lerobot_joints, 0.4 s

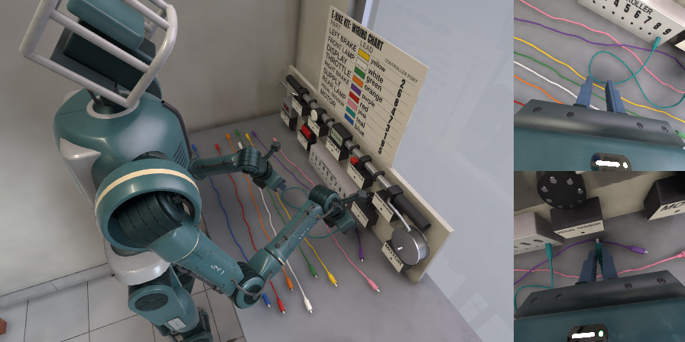R joints 24 11 -24 90 6 -76 23, 580 -165 63, 57 1 -82, 1 -100 0, 12. L joints 12 -3 -42 109 -23 -100 49, 437 43 95, 55 16 -82, 25 -97 -1, 24. Torso joints 507. Base. Camera 87 -647 908, 26 67 -70, 93 -36 0
{"right_j1.pos": 24.5, "right_j2.pos": 10.9, "right_j3.pos": -23.5, "right_j4.pos": 89.6, "right_j5.pos": 6.2, "right_j6.pos": -75.7, "right_j7.pos": 23.2, "right_grip.pos": 11, "left_j1.pos": 12.4, "left_j2.pos": -2.6, "left_j3.pos": -42.2, "left_j4.pos": 109.2, "left_j5.pos": -23.4, "left_j6.pos": -99.8, "left_j7.pos": 49.3, "left_grip.pos": 22, "t1.pos": 506.6, "forward.pos": 0.0, "left.pos": 0.0, "turn_left.pos": 0.0}

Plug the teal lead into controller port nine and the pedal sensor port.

{"right_j1.pos": 24.4, "right_j2.pos": 8.2, "right_j3.pos": -25.6, "right_j4.pos": 88.4, "right_j5.pos": 1.2, "right_j6.pos": -72.9, "right_j7.pos": 26.3, "right_grip.pos": 0, "left_j1.pos": 12.5, "left_j2.pos": -2.6, "left_j3.pos": -42.2, "left_j4.pos": 109.1, "left_j5.pos": -23.4, "left_j6.pos": -99.8, "left_j7.pos": 49.3, "left_grip.pos": 22, "t1.pos": 506.7, "forward.pos": 0.0, "left.pos": 0.0, "turn_left.pos": 0.0}
